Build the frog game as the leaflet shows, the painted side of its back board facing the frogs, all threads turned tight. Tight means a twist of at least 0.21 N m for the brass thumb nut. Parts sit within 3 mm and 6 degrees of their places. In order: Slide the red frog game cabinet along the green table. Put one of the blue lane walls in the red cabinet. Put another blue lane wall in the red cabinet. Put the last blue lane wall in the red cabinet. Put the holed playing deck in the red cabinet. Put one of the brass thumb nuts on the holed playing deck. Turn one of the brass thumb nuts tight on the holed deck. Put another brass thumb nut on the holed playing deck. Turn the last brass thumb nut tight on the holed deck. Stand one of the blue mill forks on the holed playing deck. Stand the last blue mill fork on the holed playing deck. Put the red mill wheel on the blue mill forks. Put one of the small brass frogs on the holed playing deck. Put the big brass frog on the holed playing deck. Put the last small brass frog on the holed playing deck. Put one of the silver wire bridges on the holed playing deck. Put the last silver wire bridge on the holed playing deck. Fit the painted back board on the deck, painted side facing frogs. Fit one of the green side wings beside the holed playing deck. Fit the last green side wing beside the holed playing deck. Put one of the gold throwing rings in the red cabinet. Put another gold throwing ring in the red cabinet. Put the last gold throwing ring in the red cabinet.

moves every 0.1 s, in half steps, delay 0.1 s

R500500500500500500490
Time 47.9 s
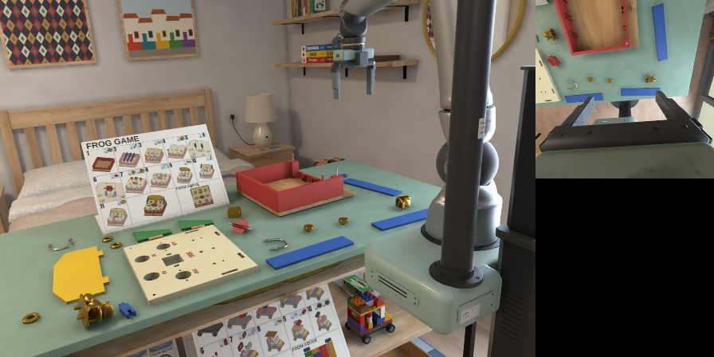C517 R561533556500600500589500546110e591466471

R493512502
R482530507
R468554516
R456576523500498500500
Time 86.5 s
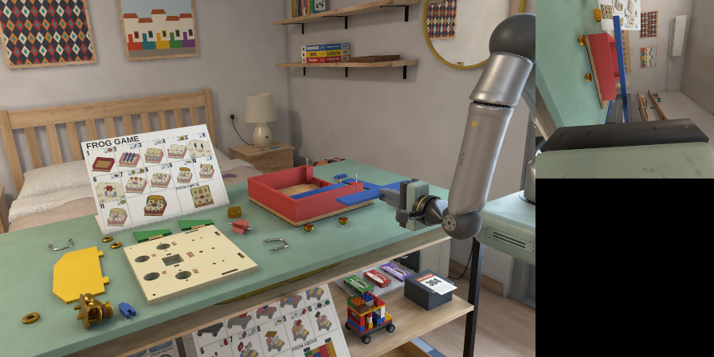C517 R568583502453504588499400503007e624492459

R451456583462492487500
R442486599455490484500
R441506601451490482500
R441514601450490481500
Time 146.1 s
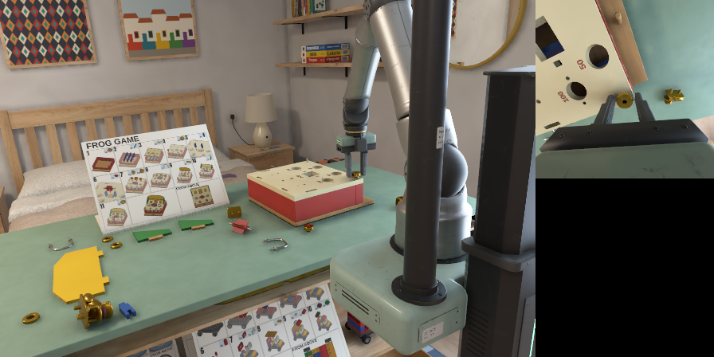C517 R564596562500600500592500540036e569478494

R500500500500394500500
R500500500500396500500
R500500500500394500500
R500500500500394500500
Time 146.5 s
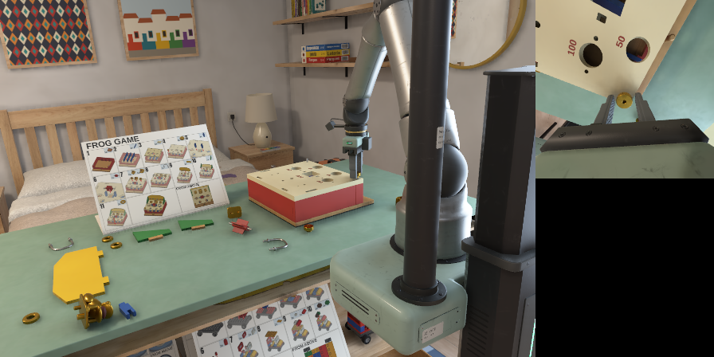C517 R564596562500600500533500594036e575478495

R500500500500396500500
R500500500500394500500
R500500500500394500500
R500500500500396500500
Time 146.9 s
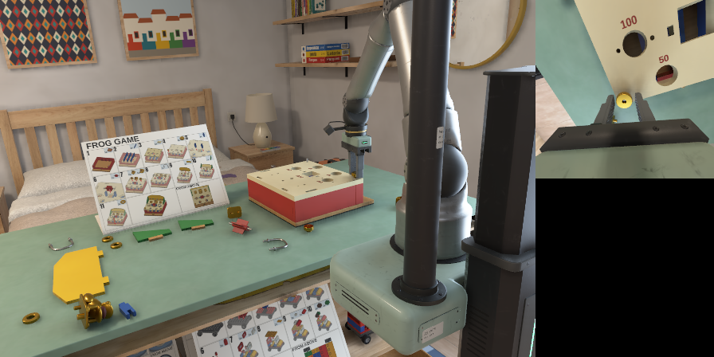C517 R564596562500600500454500589036e581478496

R500500500500394500500
R500500500500412500500
R500500500500454500500
hold
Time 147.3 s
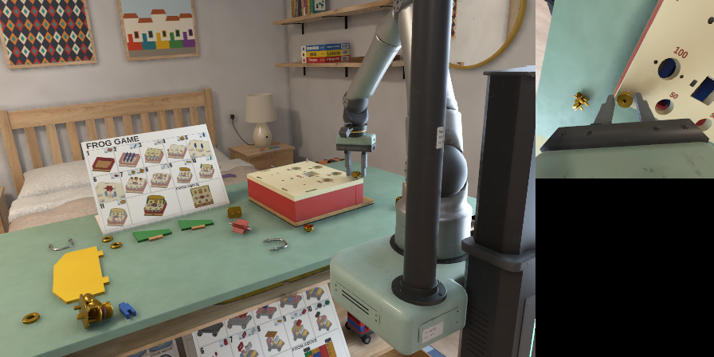C517 R564596562501600500408500539036e585479496

hold
R500502500499500502478
hold
R500500500
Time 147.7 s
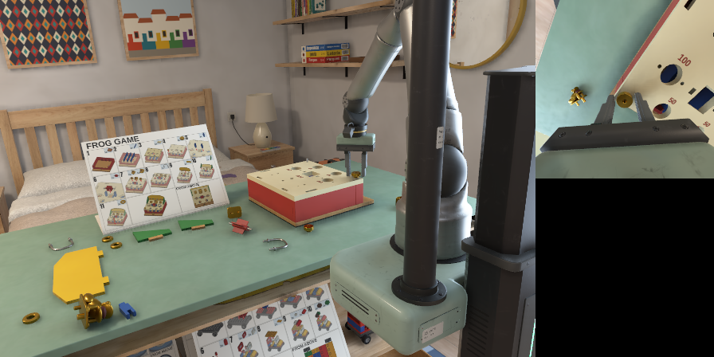C517 R564596562500600500407500536027e586479496

hold
R500500500500518500500
R500500500500560500500
R500500500500592500500
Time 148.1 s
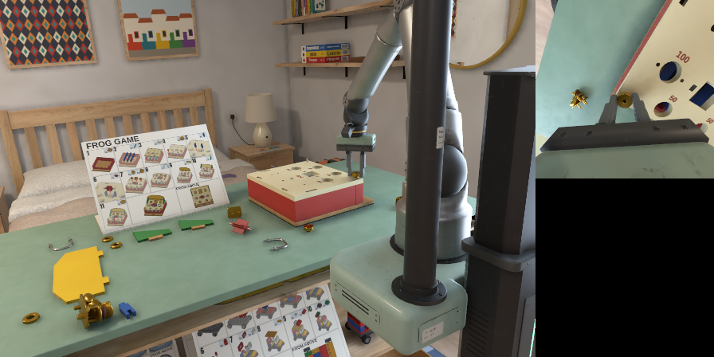C517 R564596562500600500417500555026e584478496

R500500500500604500500
R500500500500606500500
R500500500501606498500
R500500500501604498500
